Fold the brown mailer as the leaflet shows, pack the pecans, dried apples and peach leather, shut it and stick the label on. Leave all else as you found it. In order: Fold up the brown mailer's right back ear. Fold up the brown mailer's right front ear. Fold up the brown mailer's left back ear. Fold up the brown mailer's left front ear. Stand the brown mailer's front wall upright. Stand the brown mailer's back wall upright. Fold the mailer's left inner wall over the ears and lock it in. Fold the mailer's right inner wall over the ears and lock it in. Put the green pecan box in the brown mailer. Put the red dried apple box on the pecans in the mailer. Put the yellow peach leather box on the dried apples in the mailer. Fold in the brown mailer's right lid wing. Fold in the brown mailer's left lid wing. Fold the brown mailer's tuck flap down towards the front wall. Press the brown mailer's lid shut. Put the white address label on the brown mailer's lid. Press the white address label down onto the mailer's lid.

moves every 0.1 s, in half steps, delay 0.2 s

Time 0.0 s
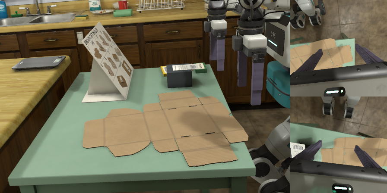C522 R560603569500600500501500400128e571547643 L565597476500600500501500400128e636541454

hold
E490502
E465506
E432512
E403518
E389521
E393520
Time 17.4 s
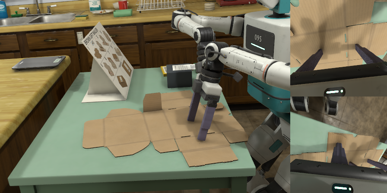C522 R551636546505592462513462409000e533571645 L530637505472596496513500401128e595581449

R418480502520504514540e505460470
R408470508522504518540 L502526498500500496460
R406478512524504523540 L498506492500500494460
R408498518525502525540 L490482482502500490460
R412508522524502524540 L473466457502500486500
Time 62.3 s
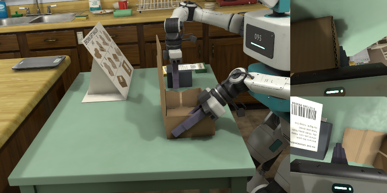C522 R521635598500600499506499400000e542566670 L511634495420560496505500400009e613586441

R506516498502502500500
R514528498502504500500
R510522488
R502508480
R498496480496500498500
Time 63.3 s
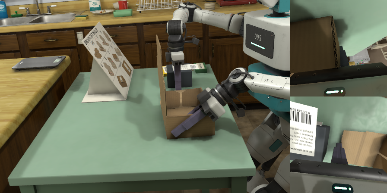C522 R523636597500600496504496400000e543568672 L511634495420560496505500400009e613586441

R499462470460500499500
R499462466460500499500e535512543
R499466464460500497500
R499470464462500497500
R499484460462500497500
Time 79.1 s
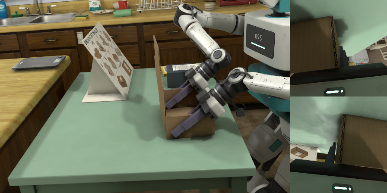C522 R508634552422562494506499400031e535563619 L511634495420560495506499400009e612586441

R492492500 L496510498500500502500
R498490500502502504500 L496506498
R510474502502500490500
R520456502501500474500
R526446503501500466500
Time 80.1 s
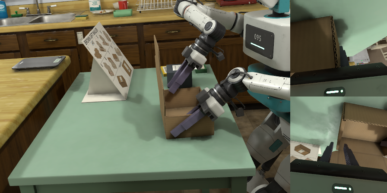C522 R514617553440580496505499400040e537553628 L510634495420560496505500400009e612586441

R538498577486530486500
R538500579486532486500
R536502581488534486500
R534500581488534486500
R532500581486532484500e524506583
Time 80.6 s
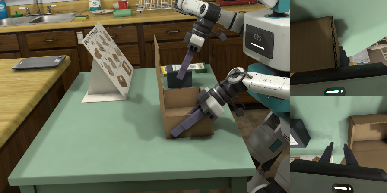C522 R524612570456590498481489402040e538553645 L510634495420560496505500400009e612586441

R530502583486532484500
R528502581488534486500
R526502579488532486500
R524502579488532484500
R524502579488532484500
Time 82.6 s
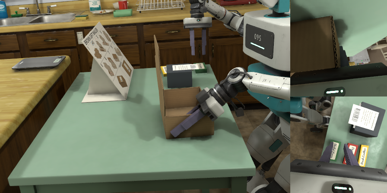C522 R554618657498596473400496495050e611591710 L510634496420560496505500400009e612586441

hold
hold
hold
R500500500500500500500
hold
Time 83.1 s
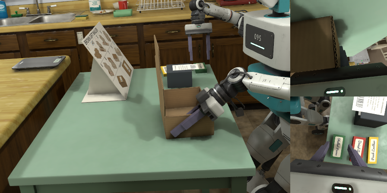C522 R556625663499596471400500503072e620590709 L510634496420560496505500400009e612586441

R500508500500500500497
R498522502
R498532502
R500536502500502500500
R500536502
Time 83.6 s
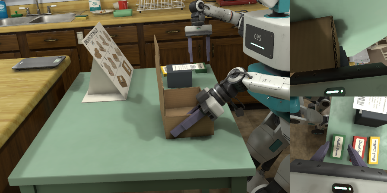C522 R556629663499596471400500503072e621591709 L510634495421561496505500400009e612586441

R500536502500500500497
R500528502
R500512502500500500497
hold
hold
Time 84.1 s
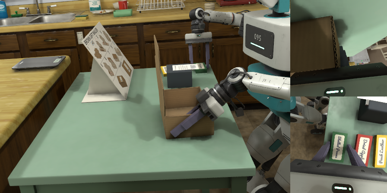C522 R556637664499596471400500503063e625590708 L510634495421561496505500400009e612586441

R498500500500500500497
hold
R500500500500500500497
hold
R500500498500500500497
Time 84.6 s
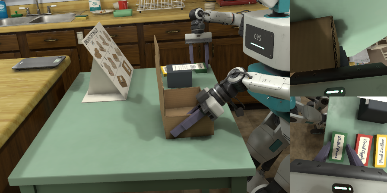C522 R556637664499596471400500503057e625590708 L510634495421561496505500400009e612586441

hold
R500500500500500500497
hold
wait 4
R502498502
hold
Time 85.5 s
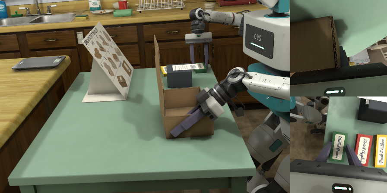C522 R556637664499596471400500504054e625590708 L510634495421561496505500400009e612586441

hold
hold
R498468496
R498434492
R498412488
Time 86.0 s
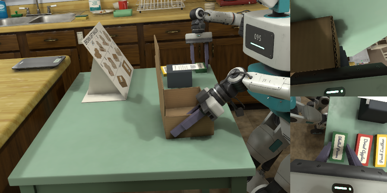C522 R557636664499596470400500504054e626591708 L510634495421561496505500400009e612586441

R494402480e456466511
R487420450e434460509
R482450418500498498500
R476476401500496500500
R474494393
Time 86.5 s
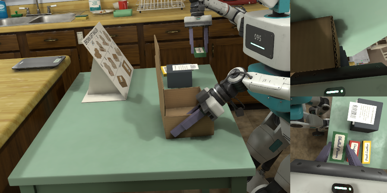C522 R554614656499596471400500504054e614585710 L510634495420560496505500400009e612586441

R474500391498498500500
R474502391498498500500
R474500391498498500500
R474500391498498500500
R474502391498498500500e391482436
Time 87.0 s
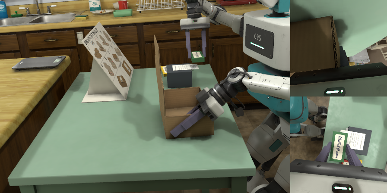C522 R548612627500596471400500501054e584580707 L510634495421561496505500400009e612586441

R474502391e399480428
R472500391498498502500e408482420
R472500391e416486412
R472500391500498500500e424484406
R470502391e436484407
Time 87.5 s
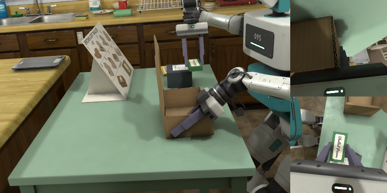C522 R541612597501596471400500499054e554575688 L510634495421561496505500400009e612586441

R470502391498498502500
R472500391498498502500
R472500391498498502500
R470502391498498502500
R470502393498498502500
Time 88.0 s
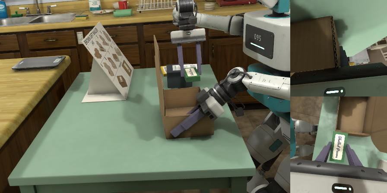C522 R534612567502596471400501497054e537571660 L510634495421561496505500400009e612586441

R470502393498498502500
R470512395
R474528399500498502500
R484558420
R491584442
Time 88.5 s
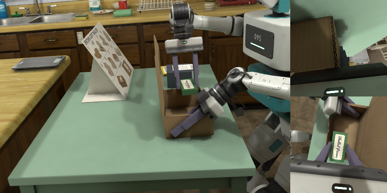C522 R527614537503596471400501495054e532569632 L510634495421561496505500400009e612586441

R495586460
R497572472
R496550486
R498532496498500502519
R498514500
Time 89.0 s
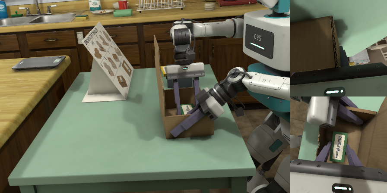C522 R526633524502596471400501494054e533578618 L510634495421561496505500400009e612586441

hold
hold
hold
hold
hold
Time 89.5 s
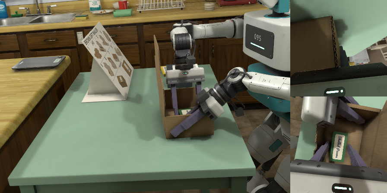C522 R526636524502596470400500494073e532580618 L510634495421561496505500400009e612586441

hold
R500472500
R500440502
R500414502
R500408510
R503422540502502500500
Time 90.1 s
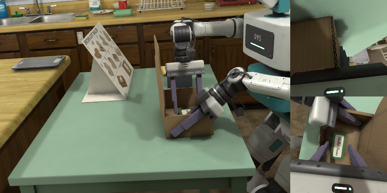C522 R526627524502596471400500494073e533576618 L510634495420560496505500400009e612586441

R505446572
R506474594502502498500
R506494602504502498500
R506502606504502498500
R508502606504502498500e510500596
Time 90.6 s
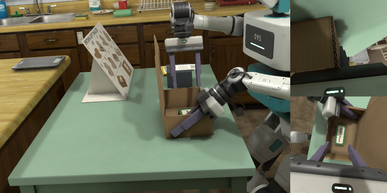C522 R527612541501596471400500496073e532568629 L510634495421561496505500400009e612586441

R508502606504502498500
R508502606504502498500
R506504606504502498500
R506504608504502500503
R506502606504502500500
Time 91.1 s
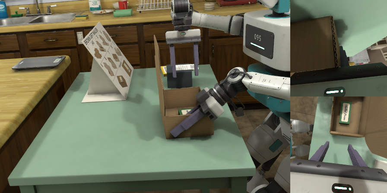C522 R529612570500596474400500498073e536570656 L510634496421561496505500400009e612586441

R504502606506502498500
R504502606
R504502606504500498500
R504502606504502498500
R504502606504502498500
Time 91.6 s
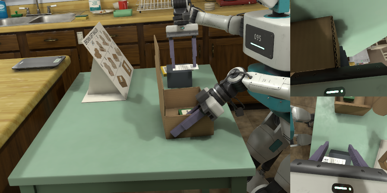C522 R531612600500597476400500500076e548574681 L510634496421561496505500400009e612586441

R502502606504502500500
R502502604504502500500
R502502604504502500500
R502502606506502500500
R504500606
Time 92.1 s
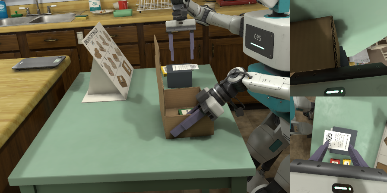C522 R532612629499598478400500501076e568578699 L510634496421561496505500400009e612586441

R504504604504502498500
R502528594504502498500
R500550578504502500500
R501560552
R501556528
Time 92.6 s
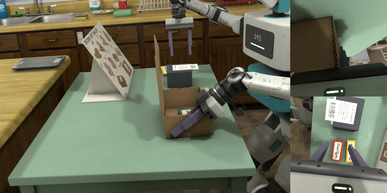C522 R532617657500598481400500503076e587581708 L510634496421561496505500400009e612586441

R500534510
R500512502
hold
hold
R500512502500500500497
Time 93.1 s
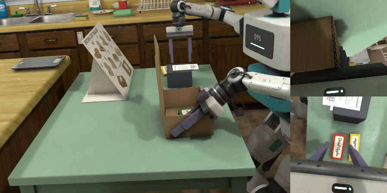C522 R533626663500598482400500503076e596581709 L510634496421561496505500400009e612586441

R500528506
R500534510e510506502
R500534510e510508502 Le504498500
R500534510500500500497
R500532508
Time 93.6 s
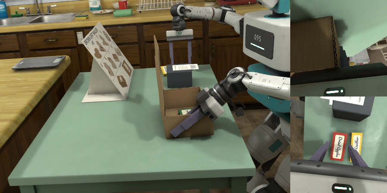C522 R533632664500598482400500503073e598581710 L510634496421561496505500400009e612586441

R500520504502500500497
hold
R500500500500500500497
R500500500
R500500500500500500497
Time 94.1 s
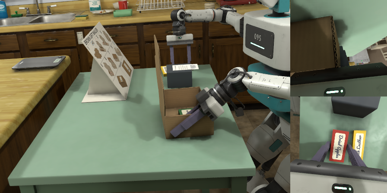C522 R533637665500599483400500503065e600582710 L510634496421561496505500400009e612585441

hold
R500500500500500500497
hold
R500500500500500500497
hold
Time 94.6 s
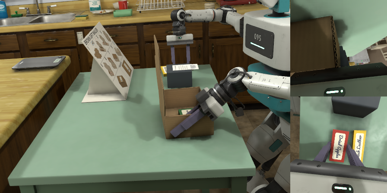C522 R533637666500598483400500503059e600582710 L510634496421561496505500400009e612585441

R500500498500500500497
hold
hold
R498500500
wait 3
R500470498
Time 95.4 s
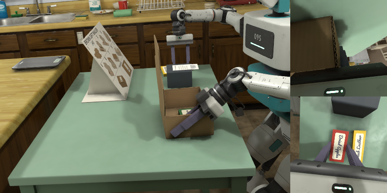C522 R533637665500598483400500503057e600582710 L510634496421561496505500400009e612585441

R500436494
R498414488
R498406480
R499418456
R498442428500498500500
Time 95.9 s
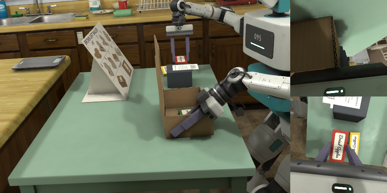C522 R533623664499598482400500503057e596581710 L510634496421561496505500400009e612585441

R496470406
R496492396
R496500392500498498500
R496500392e423486460
R496500392498498500500
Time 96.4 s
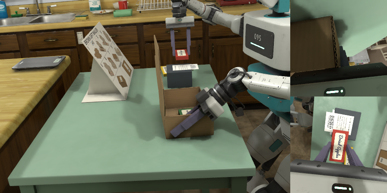C522 R532612641499599483400500502057e578579704 L510634496421561496505500400009e612585441

R498500394498496502500
R496500394
R496500394
R496500392498498500500
R496500394e440480419
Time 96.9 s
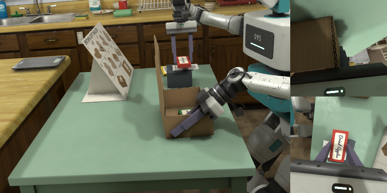C522 R531612611500599483400500500057e556575690 L510634496421561496505500400009e612585441

R494500394498498500500e446480413
R494500394e452482409
R494502394498498500500
R492500394
R490502394500498502500
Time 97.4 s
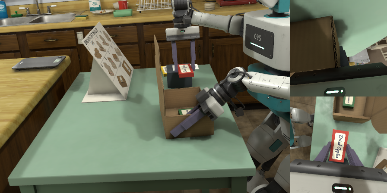C522 R530612581501599483400501498057e539571666 L510634496421561496505500400009e612585441

R488502394500496502500
R488502394
R488502394
R488506396498498502500
R490518398
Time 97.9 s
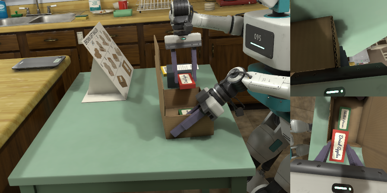C522 R527613552501599484400501496057e532567638 L510634496421561496505500400009e612585441

R494542410
R498564424
R499568442
R499558458
R496542478
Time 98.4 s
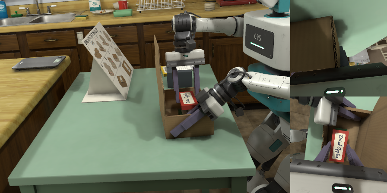C522 R526623527501599484400500495057e535570613 L510634495421561496505500400009e612585441

R498528494498498500519
hold
R498504502
hold
R500500500
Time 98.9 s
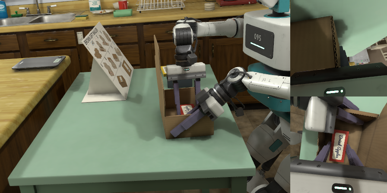C522 R526631523501598483400500494057e535575608 L510634495421561496505500400009e612585441

hold
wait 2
R498472500500502500500
R498440502
R502420512
R503416528
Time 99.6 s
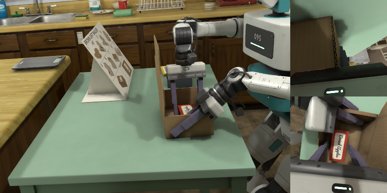C522 R526629523501598482400500495076e535574609 L510634496421561496505500400009e612585441

R503442562
R504474592
R506494606
R508500606
R510502608
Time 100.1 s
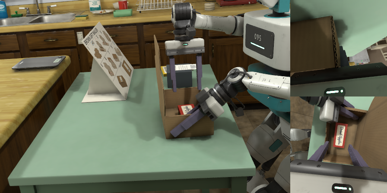C522 R527612536500598482400499495076e534566620 L510634496421561496505500400009e612585441

R510502608502498498500
R508502608
R506504608
R502504608e528510599
R498502608502498498497e536508597
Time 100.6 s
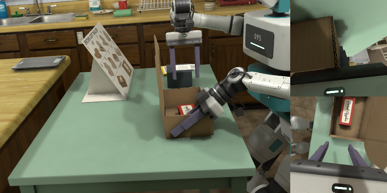C522 R529612565500598482400499494076e534569649 L510634496421561496505500400009e612585441

R490502608
R486502606
R482502604502500498497
R480502604
R478502606500500500497
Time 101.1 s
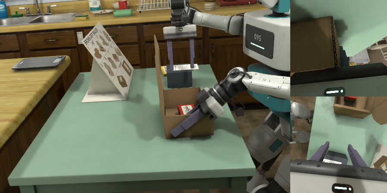C522 R528612595501598482400499493073e544573675 L510634496421561496505500400009e612585441

R480502606
R480502604502498500497
R478502604
R478502604502500500497
R480500604
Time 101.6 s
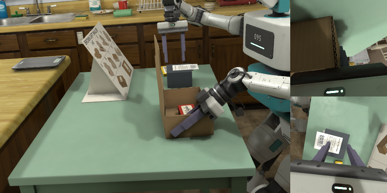C522 R522612624501598482400500492065e559578693 L510634496421561496505500400009e612585441

R480500604
R478506602
R482526592502498500500
R486548578
R491560554
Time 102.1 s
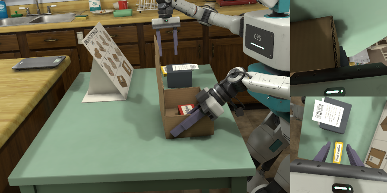C522 R516613653501598482400500492062e572580701 L510634496421561496505500400009e612585441

R495558530
R498536510
R500512502
hold
hold
